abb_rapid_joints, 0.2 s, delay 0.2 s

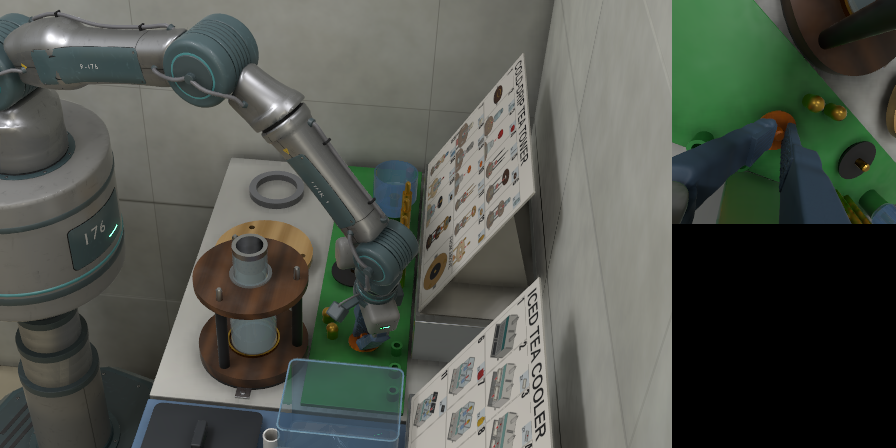R joints 2 69 68 15 55 -52, 662 32 31, -19 22 -96, -62 73 29, 11. Torso joints 238. Base. Camera 1070 -1076 1213, -30 72 -63, 92 40 2
MoveAbsJ [1.9,69.4,68.0,15.1,55.2,-52.2], vmax, fine, tool0;
g_MoveTo 11.2;
Set_torso [238.2];
Set_base [0.0,0.0,0.0];

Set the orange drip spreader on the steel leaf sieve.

MoveAbsJ [1.9,65.2,70.5,14.7,56.8,-51.7], vmax, fine, tool0;
g_MoveTo 8.6;
